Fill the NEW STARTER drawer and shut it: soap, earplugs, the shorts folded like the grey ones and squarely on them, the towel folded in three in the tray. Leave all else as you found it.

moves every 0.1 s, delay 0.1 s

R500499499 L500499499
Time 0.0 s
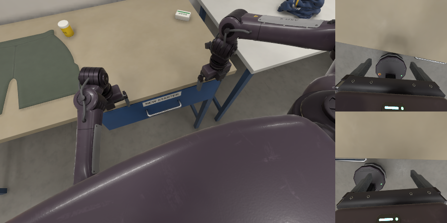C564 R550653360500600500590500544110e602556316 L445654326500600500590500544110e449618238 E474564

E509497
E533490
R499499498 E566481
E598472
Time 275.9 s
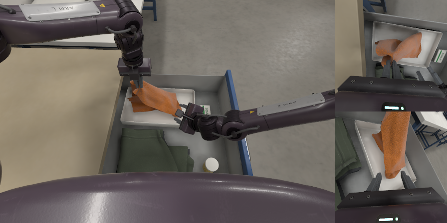C561 R514654337461567563535448578055e605561294 L473631354500600500600500500005e421538307 E500560

R495503502499499500500e499507499
R493505505e499514497
R492507507499499501497e498514498
R490508508498499501497e493511502
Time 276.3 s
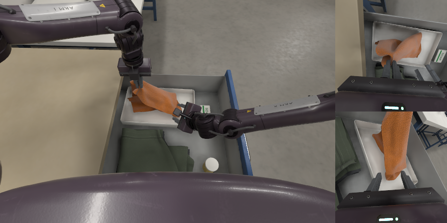C561 R511656339460568562534449579055e605564293 L473631354500600500600500500005e421538307 E500560

R489509509498499500500
R489509509498499500500
R489509508498499501500
R490509509499499501500
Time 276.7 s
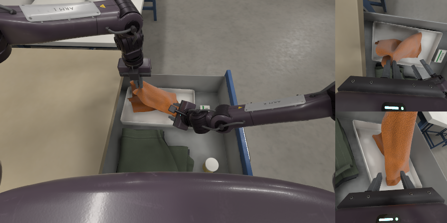C561 R507661343458569559533452581052e601568295 L473631354500600500600500500005e421539307 E500560

R491509508499499500500
R492509508499499500500
R493509507
R494509507
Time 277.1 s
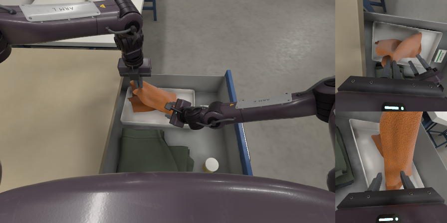C561 R503666347457570557532453582052e596571297 L473631354500600500600500500005e421538307 E500560

R494508507
R494507506
R496506505
R497504503
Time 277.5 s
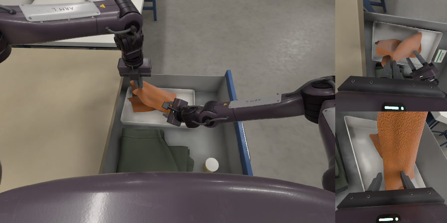C561 R500669350457570557532453582052e592574299 L473631354500600500600500500005e421538307 E500560

R498503502e494501503
Re495500503
hold
hold
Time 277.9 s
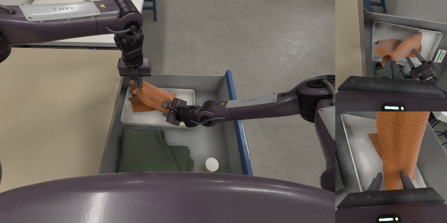C561 R499670351457570557533453582052e590574299 L473631354500600500600500500005e421538307 E500560

hold
hold
R500499499500500500491
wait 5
R500500499500500500493
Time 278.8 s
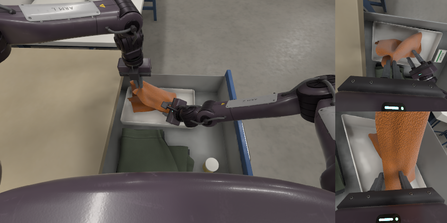C561 R499670351457570557533453582043e590574299 L473631354500600500600500500005e421538307 E500560

hold
hold
hold
R500499499500500500492
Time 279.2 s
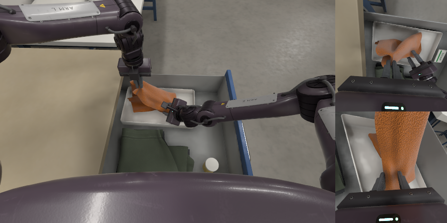C561 R499671351457570557533453582036e590574299 L473631354500600500600500500005e421538307 E500560

hold
hold
hold
R500499499501500500493
hold
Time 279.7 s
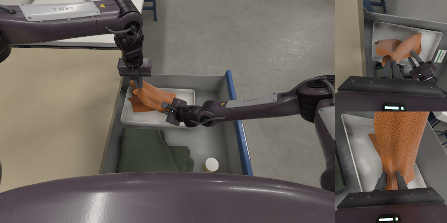C561 R499671351457570557533453582028e590574299 L473631354500600500600500500005e421538307 E500560

R500500499500500500500
hold
R500499499500500500493
hold
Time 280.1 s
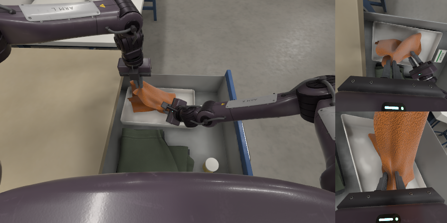C561 R499671351457570557533453582015e590575299 L473631354500600500600500500005e421538307 E500560

hold
hold
R500499499500500500495
hold
R500500499500500500497
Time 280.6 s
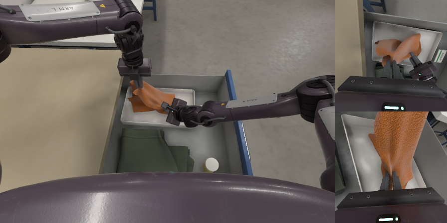C561 R499670351457570557533453582008e590575299 L473631354500600500600500500005e421538307 E500560

hold
hold
R500499499
hold
R500499499500500500490
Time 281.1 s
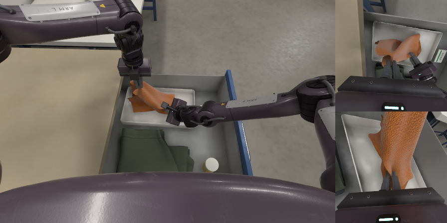C561 R499670351457570557533453582005e590575299 L473631354500600500600500500005e421538307 E500560

hold
hold
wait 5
R502495500500500498500 L500498499
R503489500499500497500 L500497500
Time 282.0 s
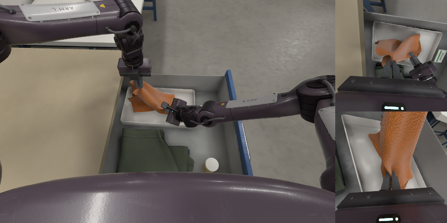C561 R499670351457570557533453582005e590575299 L473631354500600500600500500005e421538307 E500560

R505483501498500496500 L499495500
R506479502498500495500 L499494500500501500500
R507475503498499494500e504481504 L499494501
R507472502497499493500e502479505 L499494502501501500500e505493500
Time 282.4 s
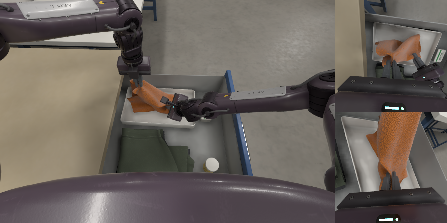C561 R502663352461574555529453583005e593570300 L472629355500600500600500499005e421538307 E500560

R508471502497500493500e502480504 L499493502501501500500e506491500
R508471502497500493500e501482504 L499493501500501500500e505492500
R508472502497500493500e500483504 L499493501500501500500
R508472502497500493500e497481505 L499493501500501500500
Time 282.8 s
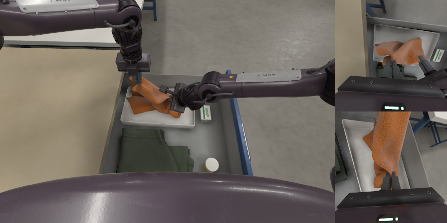C561 R505650353469580552524454585005e594561301 L472626356500600500600500498005e422534306 E500560

R508472502497499492500 L499493502500501500500
R508471502497499492500 L499493502500501500500
R508472502497499493500 L499493502500502500500
R508472502497500493500 L499493501
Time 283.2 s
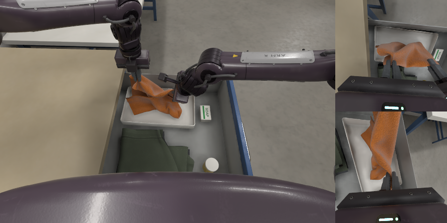C561 R509638355478585548518455587005e594553303 L472624357500600500600500496005e422532306 E500560

R507471502498500493500 L499493501
R507470502498499493500 L498493501501501500500
R507471502497499494500e492480503 L499493501
R506470503497500494500 L499493501500501500500e506494500
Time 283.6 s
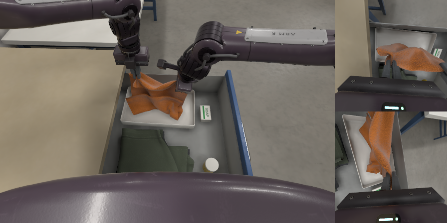C561 R513625356486588545513456589005e591545304 L471621358500600501600500495005e423531306 E500560

R505470503498500495500 L499493501e507491500
R503469503499500497500 L499492501e505491499
R502469504500500498500 L500490501501500500500
R501470504 L500487501502501500500
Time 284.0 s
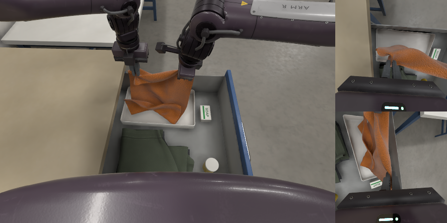C561 R515612358491590543511458590005e589536304 L471618360500600501600500494005e424527305 E500560

R500470504e495481498 L500479502502501500500
R500472504e494476496 L499472503503500500500
R500472504e493475495 L499469504503500500500e505480494
R499472503e493477495 L499468504503500500500e507478493
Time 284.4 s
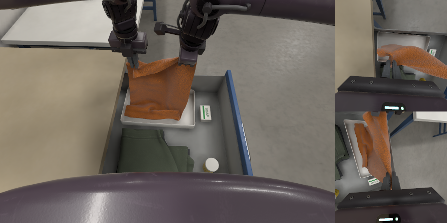C561 R515599360492590543510458590005e588528303 L471608361500600504600500494005e423523303 E500560

R500472504e493481495 L500467505503500500500e506482494
R500473504e493482495 L500468504503500500500e506485494
R500473504499499500500e492479493 L500468505503500500500e508481492
R500473504e491478492 L500468505503500500500e509481492
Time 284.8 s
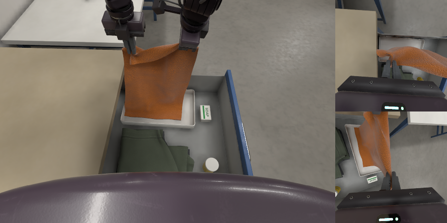C561 R514587363492590543510458590005e585518300 L471594364500600509600500494005e424514300 E500560

R500472503e490478492 L500467504504500500500e508485493
R499472503e490479491 L500468504504500500500e507488494
R499472503e489481491 L500468504503500500500e510487494
R500472504e490485493 L500468505503500500500e513483491
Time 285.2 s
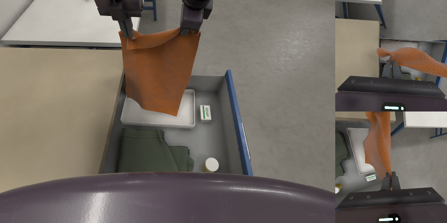C561 R514575365492590542510458590005e582508295 L471580367500599514600501494005e427506296 E500560

R500473504e490489495 L500468505503500500500e513484491
R500474504e489487494 L500468504503500500500
R500476503e488486493 L499472504503500500500
R500479502e489490495 L500477503503500500500
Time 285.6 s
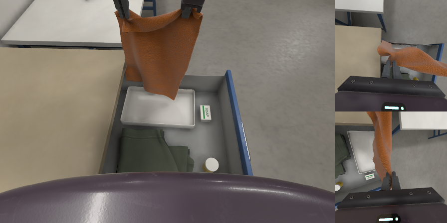C561 R514564367492590542510459591005e579501292 L470566369500598518600501494005e431499291 E500560

R500485501 L500482501
R500489501 L500487501501500500500e508496498
R500494500 L500493500e506497499
Le504500500
